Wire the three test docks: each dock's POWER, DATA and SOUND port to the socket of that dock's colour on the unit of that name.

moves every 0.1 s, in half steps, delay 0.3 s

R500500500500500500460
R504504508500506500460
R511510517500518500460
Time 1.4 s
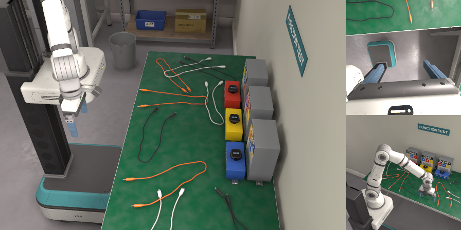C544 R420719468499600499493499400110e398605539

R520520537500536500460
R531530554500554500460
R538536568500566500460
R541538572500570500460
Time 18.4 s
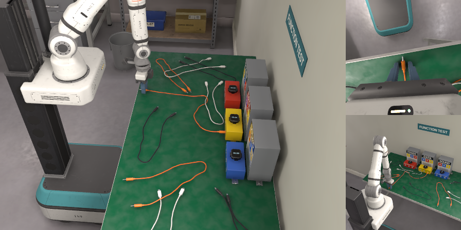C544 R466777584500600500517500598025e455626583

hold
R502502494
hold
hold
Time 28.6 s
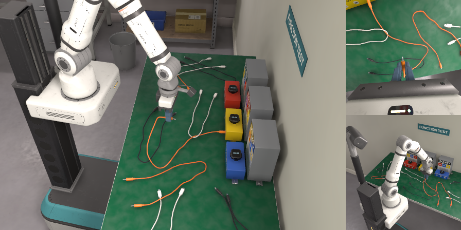C544 R497739494500600499476499403009e444610522

R581506451500494500500
R593508444500492500500
R595508442500492500500
R595506442500494498500
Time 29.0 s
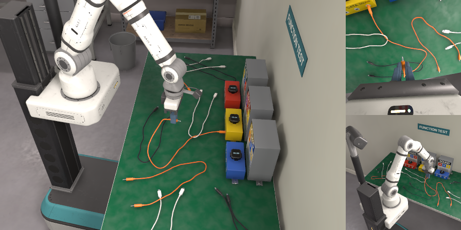C544 R506739489500600499478499402009e451615517

R597506442500494498500
R597506442500494498500
R595506442500494498500
R591508444498492500500
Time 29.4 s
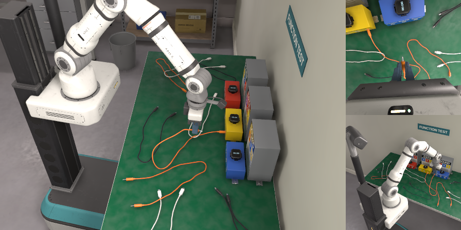C544 R529741474499600500484499401009e464627510

R589512448498494500500
R582518459500496498500
R570522468500496498500
R549524481
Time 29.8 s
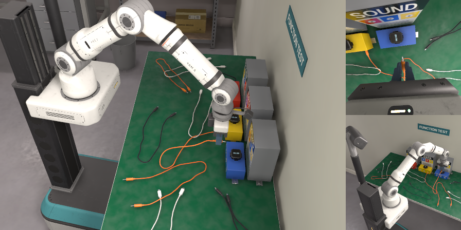C544 R547743463499600499489499401009e477644502

R532522492
R516512497
hold
hold
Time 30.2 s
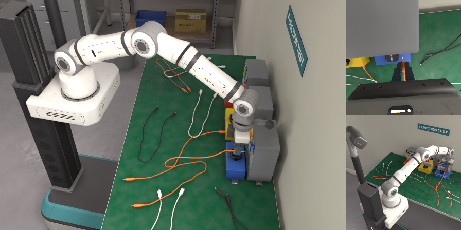C544 R560748457499600499491499400009e484658499

hold
hold
R508500499
R516500497500498500500
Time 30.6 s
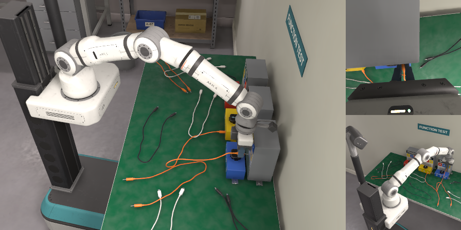C544 R561749457500600499490499400009e485659499

R518500497
R512500499
R508500499500500498500
R508500499
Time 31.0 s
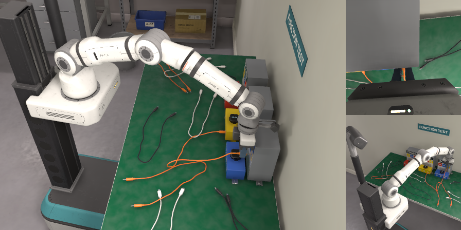C544 R564749457499600499491499400009e486663499

R510500499500500498500
R512500499
hold
hold
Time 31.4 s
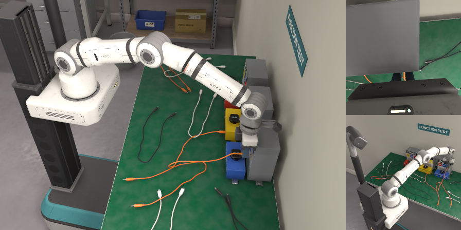C544 R565749456500600499491499400009e487665499

hold
R516500499500500496500
R522500499
hold
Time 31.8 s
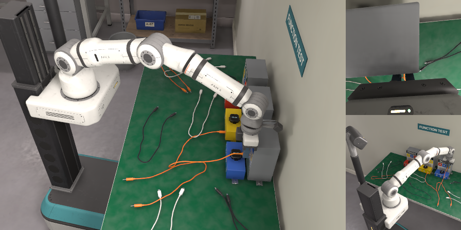C544 R566749456500600499491499400009e487665499

hold
R518500499
hold
hold
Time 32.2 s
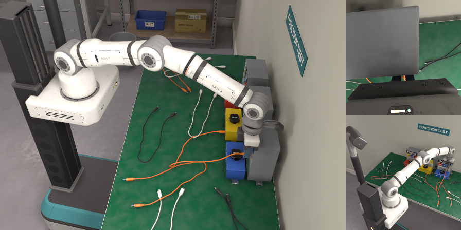C544 R566749456499600499491499400009e488668498

R520500499
R522500499
R524500498
R526502498
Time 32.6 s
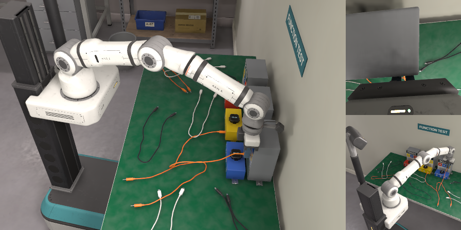C544 R567749456499600499491499400009e488668498

R526502498499500492500
R526502498
R526502498497500490500
R524502498
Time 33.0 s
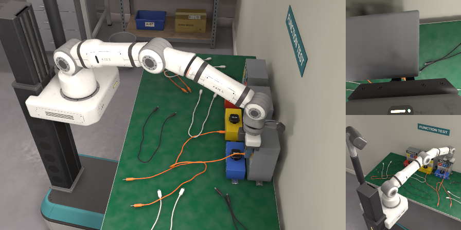C544 R568749456499600500491500400009e489670498

R514502499498500494500
R506500500500500496500
R500500502500500498500
R498500502500500500500
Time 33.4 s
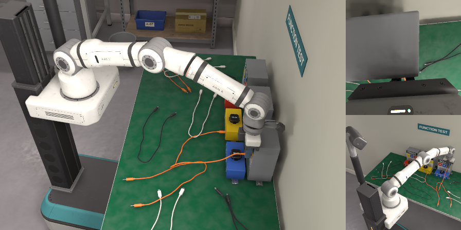C544 R568749456500600499491499400009e488669498

hold
hold
R498500502500500500516
hold
hold
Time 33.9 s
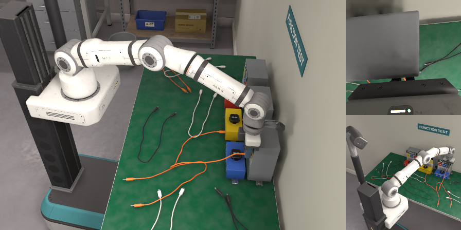C544 R568749456500600499491499400009e488667499

hold
R498500498
hold
hold
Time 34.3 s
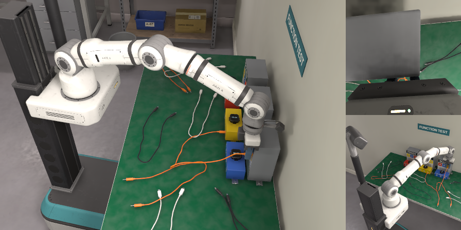C544 R567749456500600499491499400025e488667499

hold
R494484500
R484470499500504500500
R459468493500522500500
R437480484500542500500
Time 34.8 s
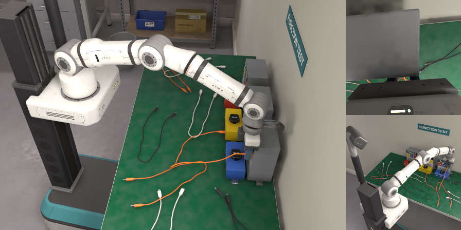C544 R567748456500600499491499400025e487666499

R422496477500558500500
R418510473500568500500
R420518471500572500500
R420518471502572500500
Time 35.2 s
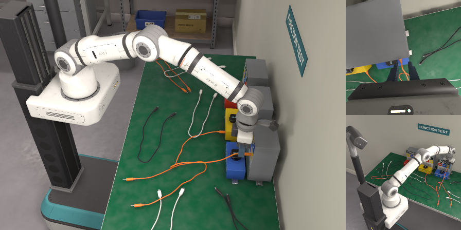C544 R557743454500600499470499405025e480652498

R418518473502570500500
R418518473500570502500
R418520471500570502500
R420520471500570500500
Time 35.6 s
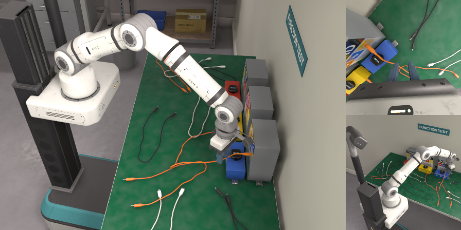C544 R539747448501600499425500433025e471643494

R420518471500572500500
R418518471500572500500
R418518471500570502500
R418518471500570502500
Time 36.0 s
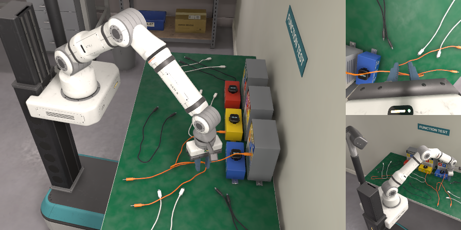C544 R522752442500600499402500480025e464638490

R420518473500570500500
R420518473500570500500
R420518471500570500500
R418520471500570502500
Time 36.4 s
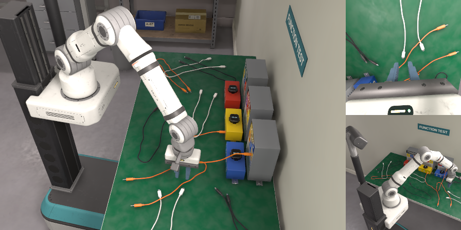C544 R504756436500600500406500533025e456635486

R418520471500572502500
R420518473498570500500
R424518473498568500500
R428516474500562500500
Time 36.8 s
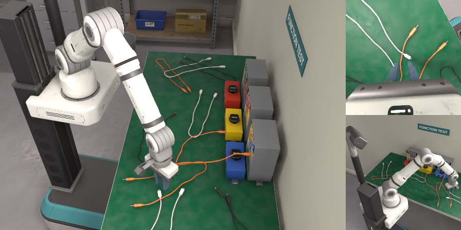C544 R486760430500600500435500576025e448634480

R447514481500546500500
R465508488500530502500
R484502495500514502500
R496500498500504500500
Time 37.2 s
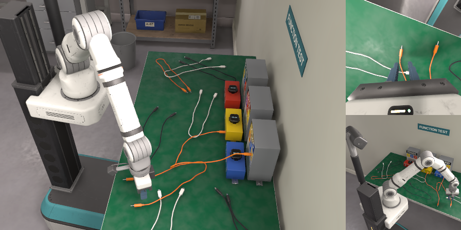C544 R471764424500600500478500598025e441634476

hold
hold
R504512500500502500500
R508526497500506500500
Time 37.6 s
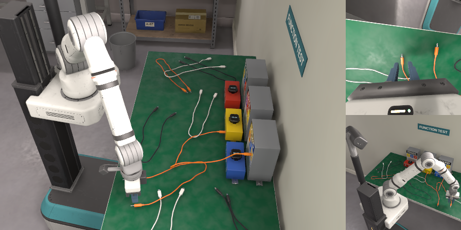C544 R468764423500600500488500599025e440634475

R510540495500506500500
R512546495500506500500
R506540498
R502528498
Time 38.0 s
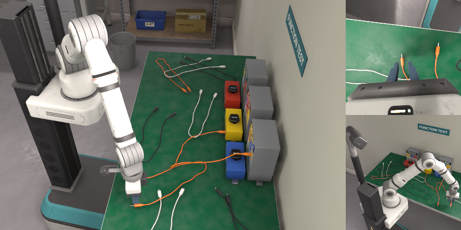C544 R469769423500600500491500600025e442638473

R500518500
R500514502
R500508500
hold
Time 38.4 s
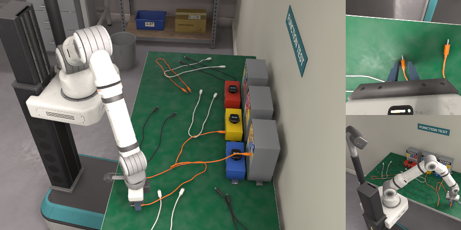C544 R470776422500600500493500600025e444643470

hold
R500504500500500500475
hold
hold
hold
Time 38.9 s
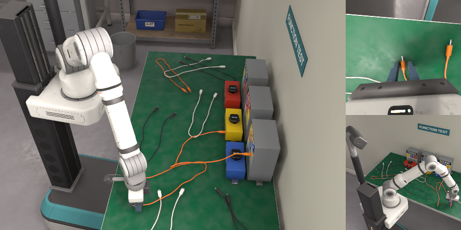C544 R470777422500600499493501600025e444643470

hold
hold
hold
hold
